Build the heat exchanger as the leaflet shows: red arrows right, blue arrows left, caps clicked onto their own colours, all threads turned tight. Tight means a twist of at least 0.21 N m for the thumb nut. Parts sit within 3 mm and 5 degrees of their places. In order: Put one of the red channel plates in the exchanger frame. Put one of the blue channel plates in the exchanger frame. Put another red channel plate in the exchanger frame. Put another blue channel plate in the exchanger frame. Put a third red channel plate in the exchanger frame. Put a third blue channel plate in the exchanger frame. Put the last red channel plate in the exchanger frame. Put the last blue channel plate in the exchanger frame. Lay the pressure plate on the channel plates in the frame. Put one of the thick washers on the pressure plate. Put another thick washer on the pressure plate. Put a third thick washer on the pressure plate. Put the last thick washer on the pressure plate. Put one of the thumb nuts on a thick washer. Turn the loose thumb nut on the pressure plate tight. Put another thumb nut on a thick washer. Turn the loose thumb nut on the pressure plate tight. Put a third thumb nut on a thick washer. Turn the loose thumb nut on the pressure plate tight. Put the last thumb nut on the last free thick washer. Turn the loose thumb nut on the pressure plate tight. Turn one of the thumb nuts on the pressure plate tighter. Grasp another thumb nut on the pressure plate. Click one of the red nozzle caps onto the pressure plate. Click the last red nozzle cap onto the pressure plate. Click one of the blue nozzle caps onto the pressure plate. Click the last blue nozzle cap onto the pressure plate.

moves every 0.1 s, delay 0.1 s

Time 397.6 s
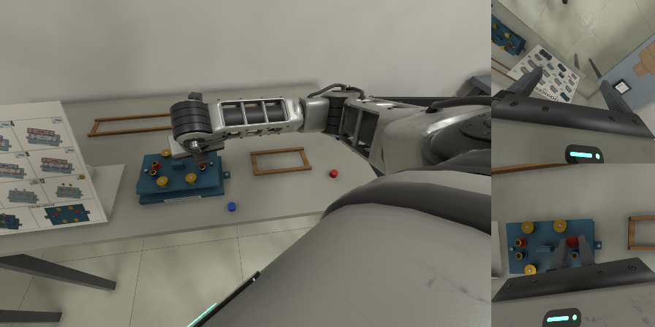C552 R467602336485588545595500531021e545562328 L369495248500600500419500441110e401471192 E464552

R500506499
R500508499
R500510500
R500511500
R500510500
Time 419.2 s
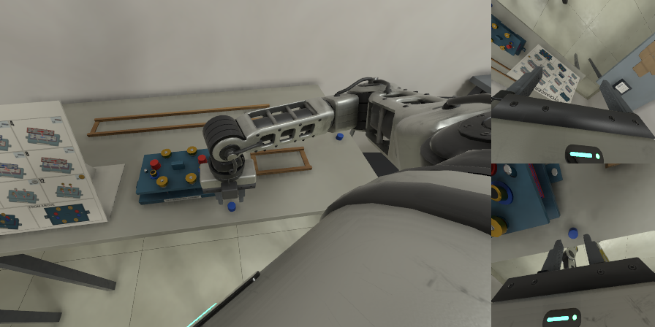C552 R489613307499600501599500513040e558558328 L369495248500600500419500441110e402471192 E464552

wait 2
R500503500500499500500
R500507500
R500513500
R500518500499500500500
R500518500
R500516500
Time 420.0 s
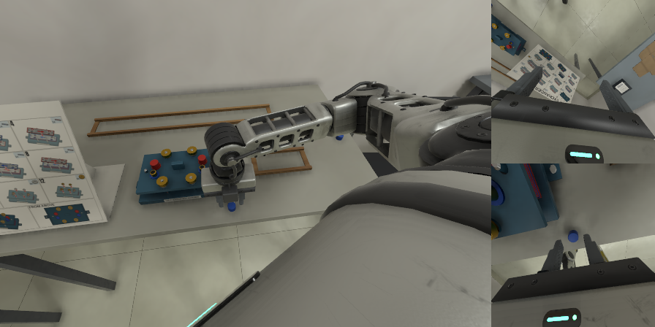C552 R489618307500600500599500514040e558559327 L369495248500600500419500441110e402471192 E464552

R500510500
R500506500
hold
hold
R500500500500500500460
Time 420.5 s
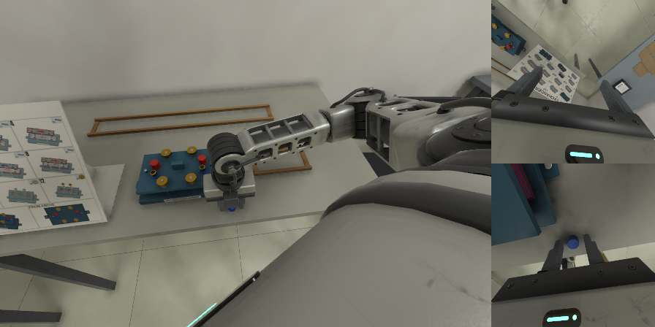C552 R489623307500600500599500514040e558561326 L369495248500600500419500441110e402471192 E464552

hold
hold
hold
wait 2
R499495500
R498488502
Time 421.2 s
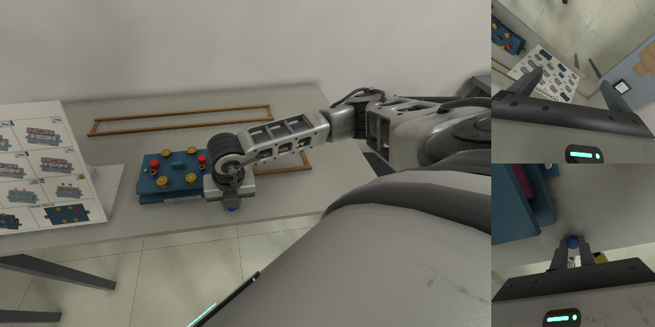C552 R489623307500600500599500514021e558561326 L369495248500600500419500441110e402471192 E464552

R494476506500502500500
R490466511500504500500
R484458517500505500500
R478457523500506499500
R472466530500507499500
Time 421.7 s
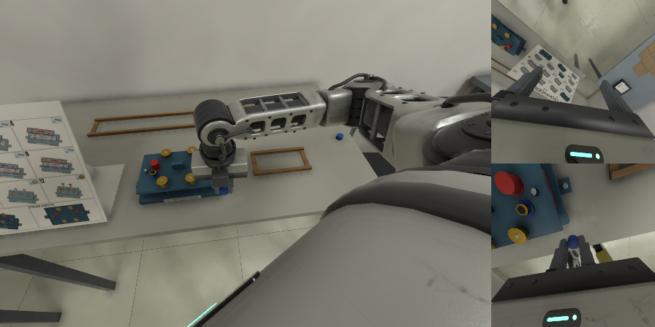C552 R483607313499600500600501508021e555557329 L369495248500600500419500441110e402471192 E464552

R469479533500507500500
R472493530500506500500
R478502523500504500500
R487506514
R494506506501501501500
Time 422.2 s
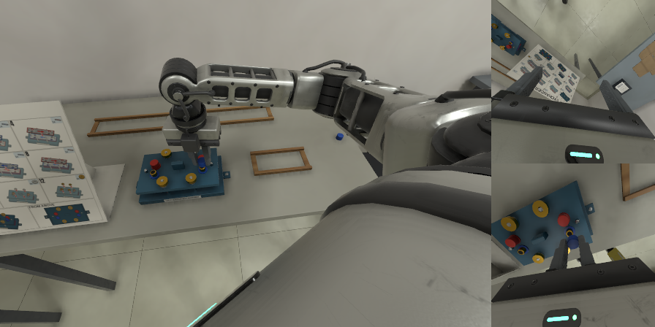C552 R469600327501600499600499498021e541553332 L369495248500600500419500441110e402471192 E464552

R498504502
hold
hold
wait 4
R500502500
R500503500
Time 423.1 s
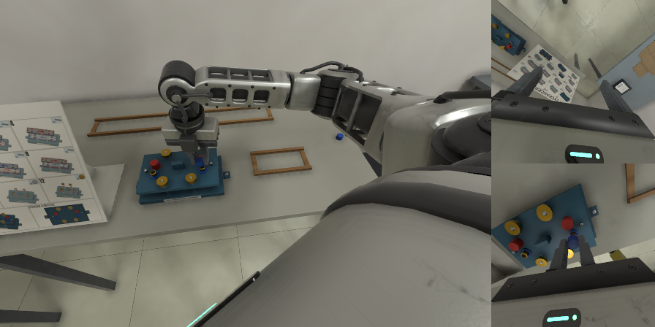C552 R468601328500600500600500497021e540554332 L369495248500600500419500441110e402471192 E464552

R500506499
R500508499
R501511499
R501511500
R500508500
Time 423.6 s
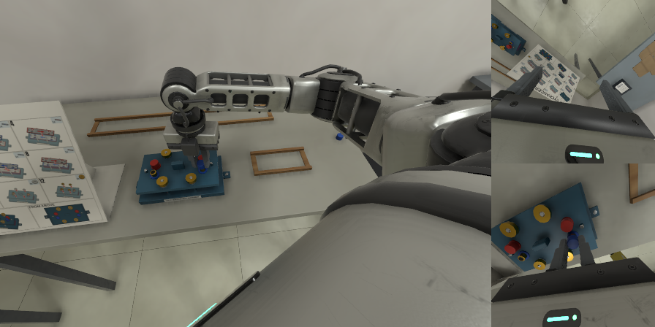C552 R469605328500600500600500497021e541555332 L369495248500600500419500441110e402471192 E464552

R500505500
hold
hold
hold
R500500500500500500510
R500500500500500500508
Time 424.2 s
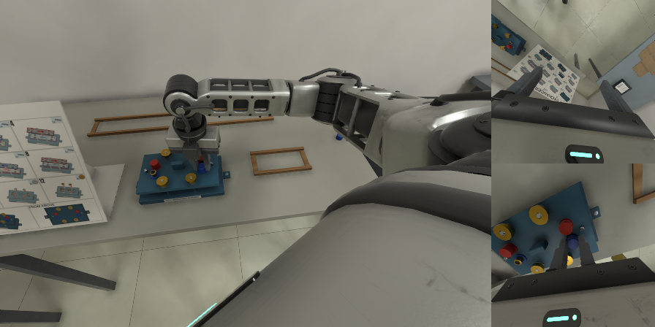C552 R469607328500600500600500497021e541556331 L369495248500600500419500441110e402471192 E464552

hold
hold
R500498500
R500494500
R500491500
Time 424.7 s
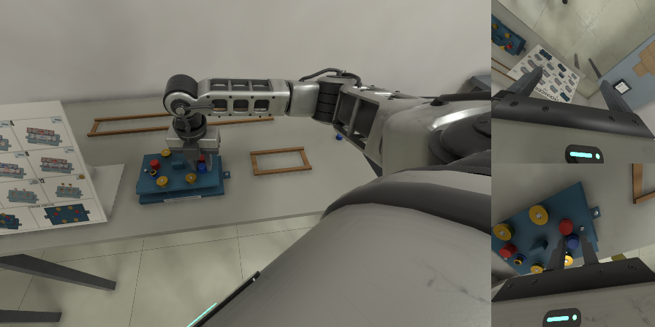C552 R469607328500600500600500497029e541556331 L369495248500600500419500441110e402471192 E464552

R500491500
R500493500e499495502
Re499495502
hold
hold
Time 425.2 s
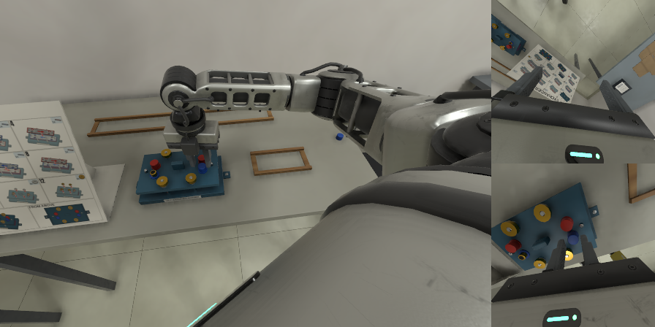C552 R469604328500600500600500498029e541554332 L369495248500600500419500441110e402471192 E464552

hold
R500500500500500500471
hold
R500502500
R500503500
R500505500
R500507500
R500508500
